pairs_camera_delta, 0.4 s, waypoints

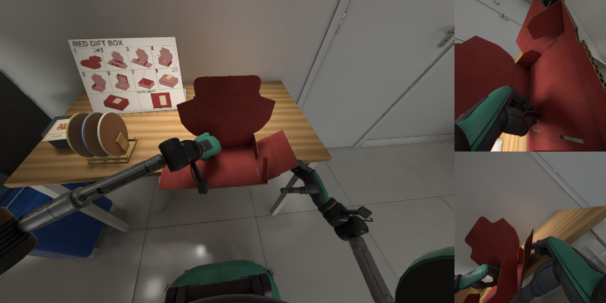R 196 76 521, -95 -25 18, 30 -83 47, 96, tips 15 -9 124, 21 103 125, 4 103 125, -13 103 122, -28 102 104. L -70 13 583, -21 23 95, -82 50 -30, 0, tips 15 -40 124, 20 -51 124, 5 -52 124, -13 -53 122, -27 -54 109. Base. Camera 1245, 2 -63 -77

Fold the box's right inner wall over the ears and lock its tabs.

R: position x=-39 y=-12 z=-14 rotation rx=+17.3 ry=-0.4 rz=+3.4 grip=-1 thumb thumb_x=+0 thumb_y=-3 thumb_z=-1 index index_x=+0 index_y=+3 index_z=-1 middle middle_x=+0 middle_y=+3 middle_z=+0 ring ring_x=+0 ring_y=+4 ring_z=+0 little little_x=+0 little_y=+3 little_z=-1 | L: position x=-3 y=+5 z=+6 rotation rx=-0.6 ry=-0.4 rz=-0.4 thumb thumb_x=+7 thumb_y=-39 thumb_z=-23 index index_x=-1 index_y=+21 index_z=-11 middle middle_x=+0 middle_y=+10 middle_z=-6 ring ring_x=+1 ring_y=+6 ring_z=-3 little little_x=+1 little_y=+3 little_z=-1 | base forward=+0 left=+0 turn_left=+0.0
